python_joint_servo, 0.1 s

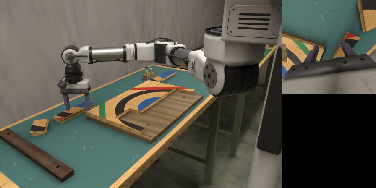R joints 40 87 -89 84 -94 90 100, 825 28 69, 2 1 -100, 83 56 2, 72. Torso joints 686. Base. Camera 92 566 488, 55 -74 -39, -81 -59 -3
arm.servo_j([0.691, 1.515, -1.545, 1.468, -1.632, 1.567, 1.748])
arm.gripper.move(0.072)
torso.move(0.686)
base.move(0.000, 0.000, 0.000)

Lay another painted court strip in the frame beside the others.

arm.servo_j([0.504, 1.523, -1.549, 1.261, -1.630, 1.559, 1.605])
